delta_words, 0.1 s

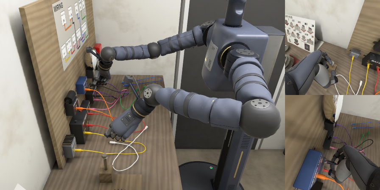R -255 594 1089, -46 82 -34, 10 42 90, 1, tips 16 34 106, 19 56 108, 6 45 63, -10 43 56, -22 42 51. L -91 551 667, -25 85 47, 71 -17 69, 10, tips 17 -29 106, 17 -65 108, 7 -43 74, -10 -40 66, -21 -39 59. Base. Camera 781, 1 51 86, 100 -1 0

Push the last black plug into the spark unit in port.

R left 6 tipaway 0 close 1t501505498i501494497m500500500r500500500l501500500 L right 0 open 1t500500500i500500500m500500500r500500499l500500500 B500500500
